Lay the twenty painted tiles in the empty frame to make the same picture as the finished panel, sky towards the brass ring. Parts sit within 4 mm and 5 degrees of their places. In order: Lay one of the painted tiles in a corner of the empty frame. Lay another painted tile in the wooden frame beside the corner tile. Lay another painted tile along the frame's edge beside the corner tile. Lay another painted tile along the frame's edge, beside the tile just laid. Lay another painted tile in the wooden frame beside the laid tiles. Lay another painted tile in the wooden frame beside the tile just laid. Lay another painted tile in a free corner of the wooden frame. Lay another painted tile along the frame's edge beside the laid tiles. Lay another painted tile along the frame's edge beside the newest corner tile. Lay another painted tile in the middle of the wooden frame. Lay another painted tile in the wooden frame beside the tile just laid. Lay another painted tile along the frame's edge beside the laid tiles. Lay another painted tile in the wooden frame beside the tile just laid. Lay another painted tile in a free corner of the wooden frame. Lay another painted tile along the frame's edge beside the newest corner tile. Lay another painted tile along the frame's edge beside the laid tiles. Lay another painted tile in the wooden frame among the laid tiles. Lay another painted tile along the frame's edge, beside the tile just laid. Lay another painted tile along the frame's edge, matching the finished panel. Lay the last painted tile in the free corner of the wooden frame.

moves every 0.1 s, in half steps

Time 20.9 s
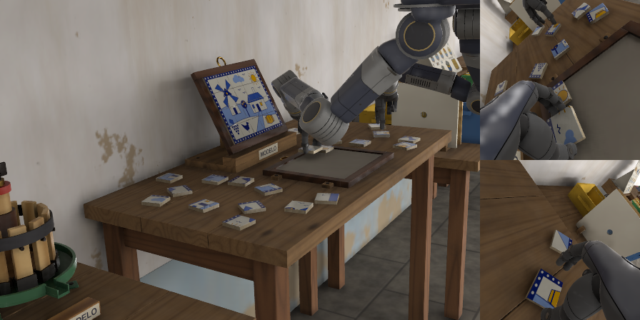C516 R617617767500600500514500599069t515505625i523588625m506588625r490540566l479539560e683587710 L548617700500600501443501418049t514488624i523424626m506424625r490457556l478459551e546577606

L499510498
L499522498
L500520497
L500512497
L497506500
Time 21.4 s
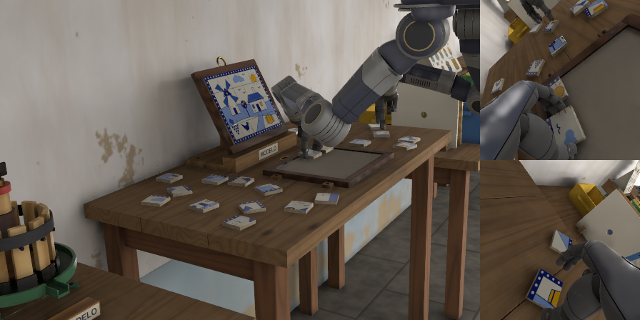C516 R617617767500600500514500599069t515505625i523588625m506588625r490540566l479539560e683587710 L548621701500600501443501418049t515488624i523424626m506424625r490457556l478459551e547578606

L494502502
hold
Lt500474495
hold
hold
L500498497
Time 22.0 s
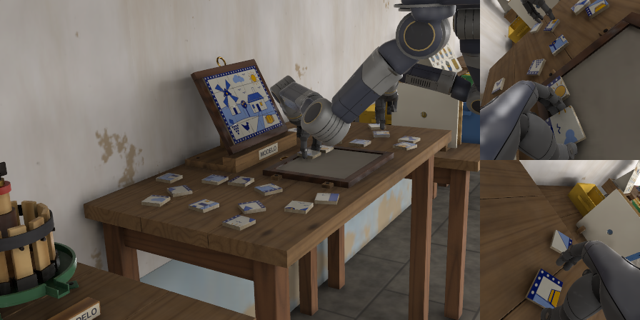C516 R617617767500600500514500599069t515505625i523588625m506588625r490540566l479539560e683587710 L548621701500600501443501418049t515488624i523424626m506424625r490457556l478459551e547578607

hold
hold
hold
L500498497
hold
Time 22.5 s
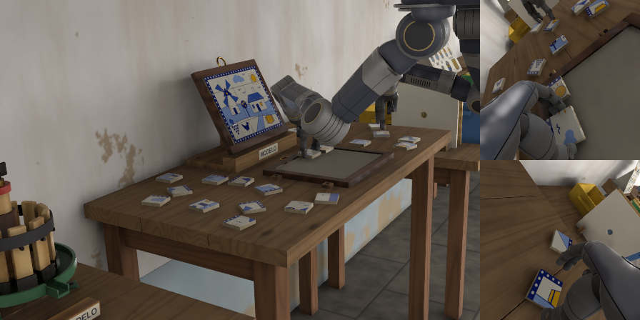C516 R617617767500600500514500599069t515505625i523588625m506588625r490540566l479539560e683587710 L547621701500600501443501418049t514488624i523424626m506424625r490457556l478459551e547578607

hold
hold
L500502497t501481498i500509499m500509498
L499506498500498500500t500495500i500503500m500503500
L499502498503498498500t500501500i500499500m500499500
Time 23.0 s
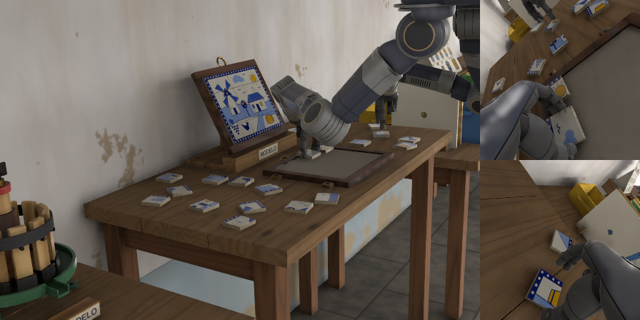C516 R617617767500600500514500599069t515505625i523588625m506588625r490540566l479539560e683587710 L547621701500600501443501418050t514489624i524424626m507423625r490457556l478459551e547578607

L499498496508500494500t500502500i499498500m500498500
L499496493514502489500t500503500i499496500m500497500
L501492492522502485500t500504500i500495500m500495500
L506490498518500488500t501508500i500490500m500490500r500500503l501502503
L512494506509500493500m500492500r500501504l500502505
